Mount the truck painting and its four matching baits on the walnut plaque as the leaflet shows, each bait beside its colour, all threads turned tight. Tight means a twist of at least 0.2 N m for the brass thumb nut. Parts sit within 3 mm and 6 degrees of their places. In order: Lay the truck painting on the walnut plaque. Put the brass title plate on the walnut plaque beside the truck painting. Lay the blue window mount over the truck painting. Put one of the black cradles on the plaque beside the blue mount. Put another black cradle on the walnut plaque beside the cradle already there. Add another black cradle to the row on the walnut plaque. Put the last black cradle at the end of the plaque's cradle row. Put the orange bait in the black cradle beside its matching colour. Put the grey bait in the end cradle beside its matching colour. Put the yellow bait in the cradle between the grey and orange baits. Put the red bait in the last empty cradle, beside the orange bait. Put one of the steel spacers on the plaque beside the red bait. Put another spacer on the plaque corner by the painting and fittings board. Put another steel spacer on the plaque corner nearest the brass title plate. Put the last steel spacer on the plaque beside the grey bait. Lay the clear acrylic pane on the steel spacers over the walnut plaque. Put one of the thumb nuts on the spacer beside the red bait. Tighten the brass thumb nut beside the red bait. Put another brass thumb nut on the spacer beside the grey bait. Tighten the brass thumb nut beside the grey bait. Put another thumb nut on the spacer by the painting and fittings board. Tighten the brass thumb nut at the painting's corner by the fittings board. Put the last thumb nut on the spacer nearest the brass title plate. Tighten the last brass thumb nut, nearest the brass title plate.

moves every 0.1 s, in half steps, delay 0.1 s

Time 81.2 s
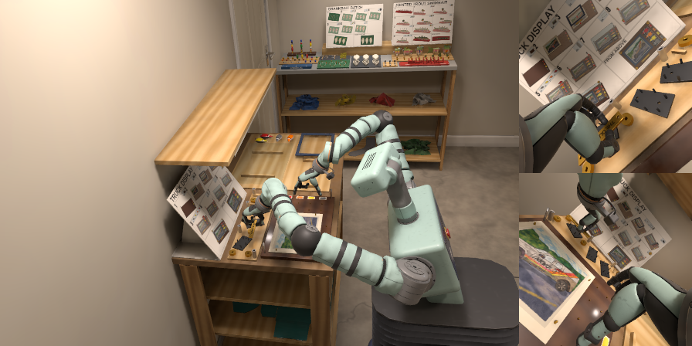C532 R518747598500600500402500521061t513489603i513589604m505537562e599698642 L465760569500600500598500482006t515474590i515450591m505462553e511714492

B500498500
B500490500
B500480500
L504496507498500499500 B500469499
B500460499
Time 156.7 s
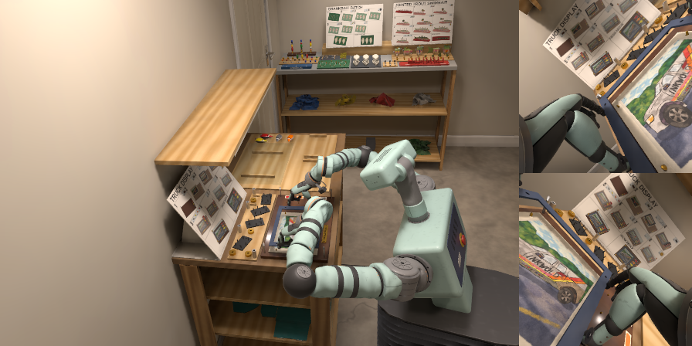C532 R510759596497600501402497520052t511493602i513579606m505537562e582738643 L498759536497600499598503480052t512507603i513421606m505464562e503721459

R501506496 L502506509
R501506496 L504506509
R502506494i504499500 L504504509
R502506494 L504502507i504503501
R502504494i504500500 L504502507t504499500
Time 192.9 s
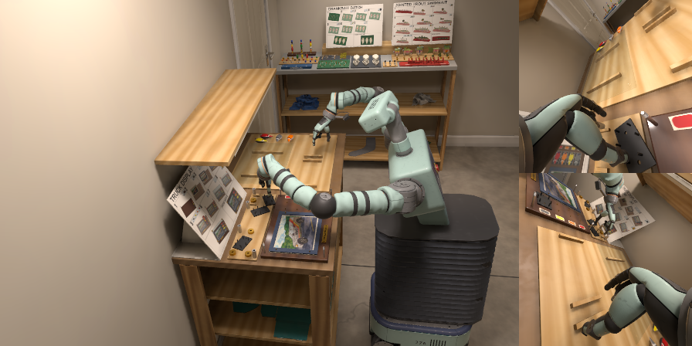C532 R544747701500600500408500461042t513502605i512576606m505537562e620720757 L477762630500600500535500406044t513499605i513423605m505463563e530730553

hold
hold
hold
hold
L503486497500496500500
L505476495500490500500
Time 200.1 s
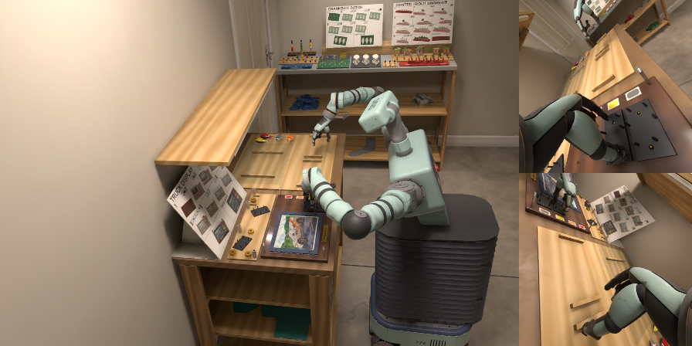C532 R544747701500600500408500461042t513502605i512576606m505537562e620720757 L521766609499600499522500402035t512494605i513429605m505463558e552725518

L502498501
hold
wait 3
L502498501
hold
hold
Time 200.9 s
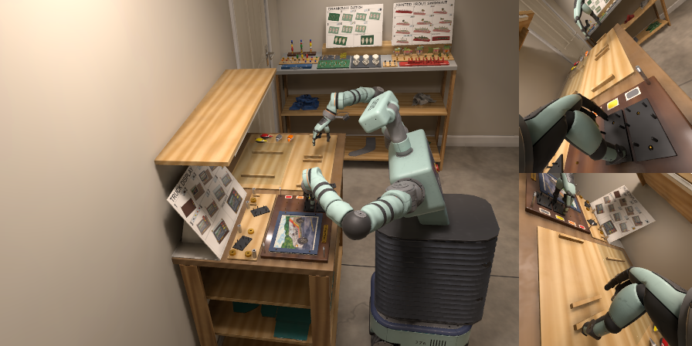C532 R544747701500600500408500461042t513502605i512576606m505537562e620720757 L521766609499600499522500402036t512494604i513430605m505463558e552725518

Lt500497500i500503500
Lt500499500i500501500
Lt500501500i500499500
Lt500501500i500498500
Lt500502500i500498500
Lt500503500i500497500
hold
Lt500501500i500497500m500500501
Lm500500503
L502492499m500500504
L502486499i500499500
L500482500
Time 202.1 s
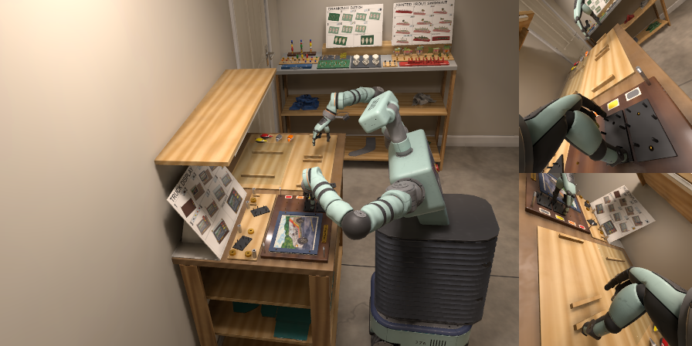C532 R544747701500600500408500461042t513502605i512576606m505537562e620720757 L521765609499600499522499402041t512498604i513425605m505463561e552725518

L500480500
L502482501m500500501
L502488499
L502492499
hold
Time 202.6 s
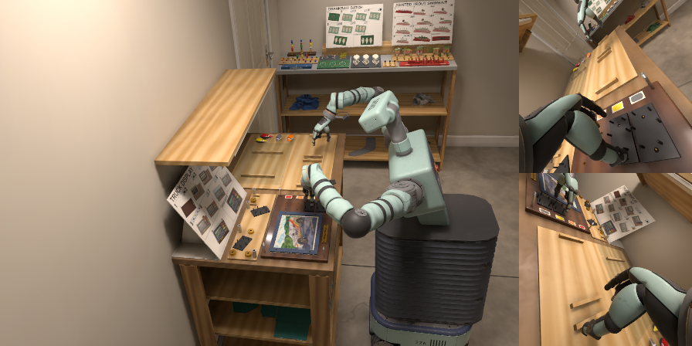C532 R544747701500600500408500461042t513502605i512576606m505537562e620720757 L521761609499600499522500402041t512498604i513424606m505463562e552724519

hold
hold
L494488498500490500500t500501500i500498500
L484478499500478500500
L473480501500464500500
L461486499502450501500
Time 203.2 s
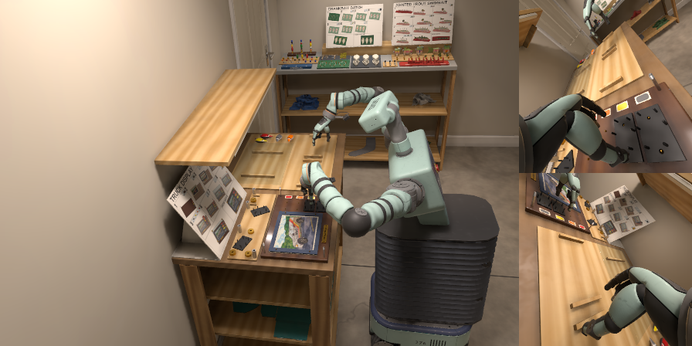C532 R544747701500600500408500461042t513502605i512576606m505537562e620720757 L518759609499600499533499406043t512498604i513423606m505463562e552722519

L453492497501440502500
L451496498499436502500
L449498498500434500500
L449498498500434500500
L448496500499434502500e474480540
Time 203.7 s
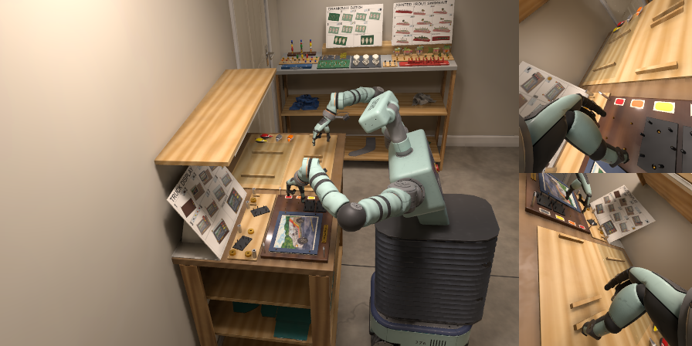C532 R544747701500600500408500461042t513502605i512576606m505537562e620720757 L504758609501600499580499440043t512498604i513422606m505463562e547720526

L446496499499432504500e472478548
L449498498499432502500
L449498498499434502500
L447498497499434502500
L449498498499434502500
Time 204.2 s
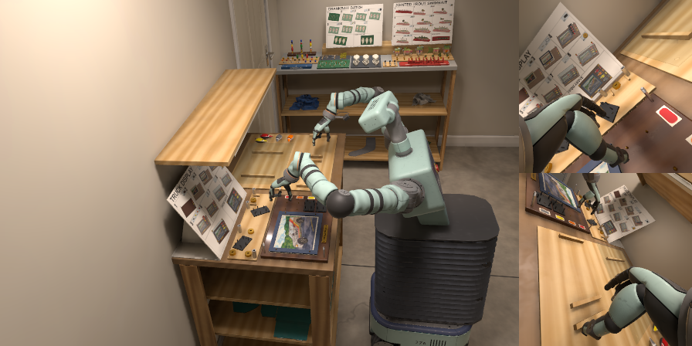C532 R544747701500600500408500461042t513502605i512576606m505537562e620720757 L489758608501600500600499500043t512498604i513422606m505463562e540714540

L451498498499436502500
L452498499499438504500
L459498499499446502500
L465500498499454502500
L470504496499460502500
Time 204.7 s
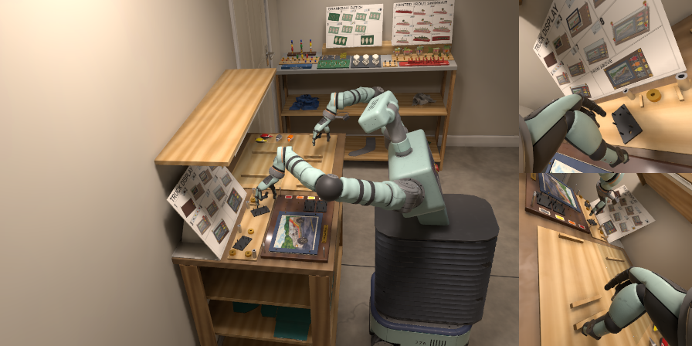C532 R544747701500600500408500461042t513502605i512576606m505537562e620720757 L475759608501600500584499554043t512498604i513422606m505463562e534711558

L476508497499468502500
L484512498499478502500
L492514498500486500500
L499508498
L501500498499498502500
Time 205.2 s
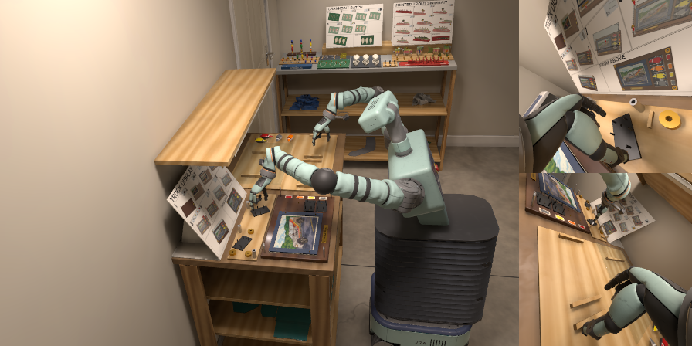C532 R544747701500600500408500461042t513502605i512576606m505537562e620720757 L470762608501600500569499572043t512498604i513422606m505463562e533712565

L502498499
hold
hold
L501512496
L499524496500502500500
